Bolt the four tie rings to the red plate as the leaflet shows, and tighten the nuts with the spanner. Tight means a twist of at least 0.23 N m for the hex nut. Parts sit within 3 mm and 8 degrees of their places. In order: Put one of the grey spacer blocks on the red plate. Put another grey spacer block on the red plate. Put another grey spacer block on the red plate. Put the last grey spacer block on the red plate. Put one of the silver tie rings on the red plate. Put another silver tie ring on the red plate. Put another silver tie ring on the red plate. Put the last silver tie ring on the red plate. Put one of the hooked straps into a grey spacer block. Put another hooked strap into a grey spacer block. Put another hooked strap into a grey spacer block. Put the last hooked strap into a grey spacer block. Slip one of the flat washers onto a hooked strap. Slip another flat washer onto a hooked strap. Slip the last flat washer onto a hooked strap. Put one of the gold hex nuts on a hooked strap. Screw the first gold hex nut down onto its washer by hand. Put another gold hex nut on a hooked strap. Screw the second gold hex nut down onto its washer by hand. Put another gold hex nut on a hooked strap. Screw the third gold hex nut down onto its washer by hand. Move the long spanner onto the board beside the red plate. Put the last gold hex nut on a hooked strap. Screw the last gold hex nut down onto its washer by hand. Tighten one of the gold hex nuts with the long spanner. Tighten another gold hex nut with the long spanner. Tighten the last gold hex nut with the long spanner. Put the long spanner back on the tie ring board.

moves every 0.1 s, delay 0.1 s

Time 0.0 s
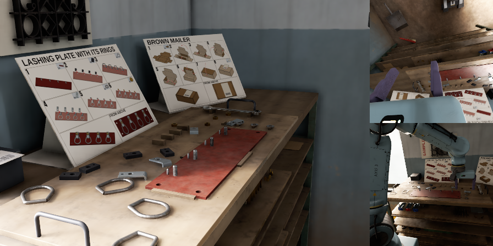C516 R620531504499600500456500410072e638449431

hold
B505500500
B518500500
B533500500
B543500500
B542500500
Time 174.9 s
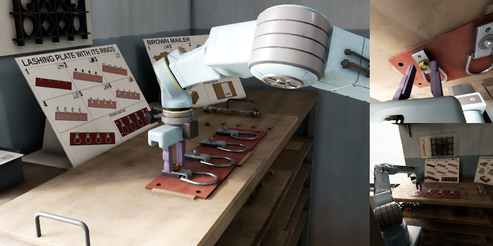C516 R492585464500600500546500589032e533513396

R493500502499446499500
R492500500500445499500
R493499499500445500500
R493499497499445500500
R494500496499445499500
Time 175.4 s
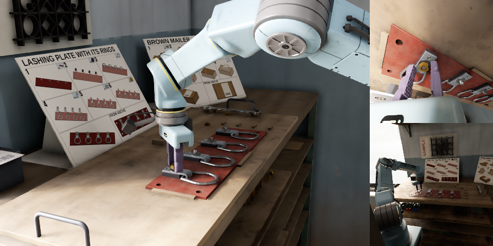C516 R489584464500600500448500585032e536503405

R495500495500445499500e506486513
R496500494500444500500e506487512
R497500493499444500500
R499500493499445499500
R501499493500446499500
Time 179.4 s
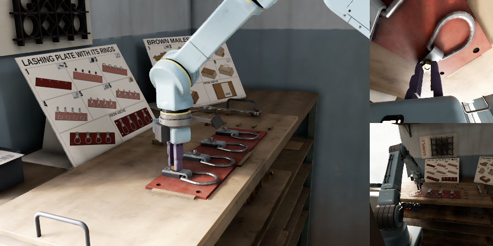C516 R492584459500600499537500407016e551483433

R495500499501556500500
R495500500501556500500
R495500501501556500500
R495500502501555501500
R496500503501555501500
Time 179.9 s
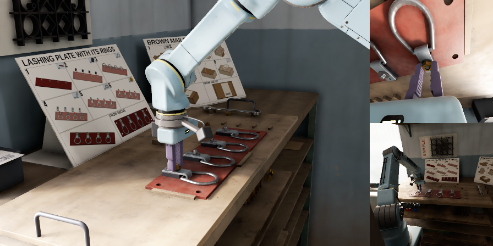C516 R490584459500600500431500428016e545488420

R497500504501556501500
R498500504501556500500e490515480
R498500504500555500500e490517480
R499500504501555501500
R500500504501555501500
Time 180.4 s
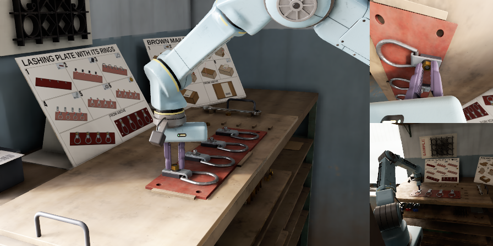C516 R489585461500600500403500524016e539496410

R501500504501555500500
R502500504501555501500
R503500503501556501500
R504500502501555501500
R504500502501555501500e493522482
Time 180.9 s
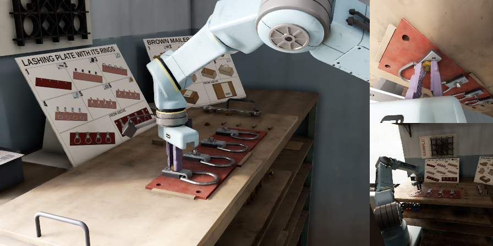C516 R490585463500600500471500596016e535505402

R504500501501556500500
R504500500501556500500
R504500499501553501500
R503500498501544500500
R503500498501534500500
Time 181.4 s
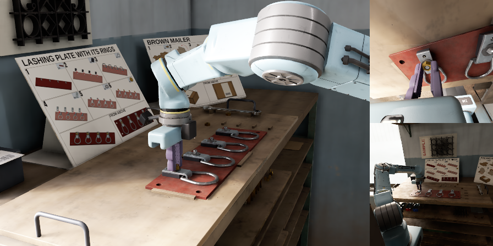C516 R492585463500600499563501578016e532516395

R502500499501519500500
hold
hold
R501500499500499500516
hold
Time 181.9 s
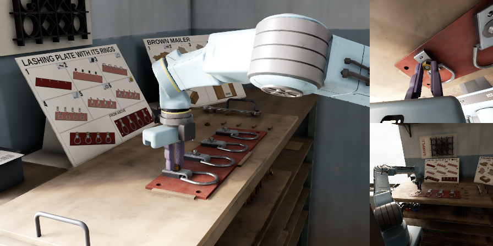C516 R492585463500600500576500566016e532518393

hold
hold
hold
R502501502
R503501504500498500500
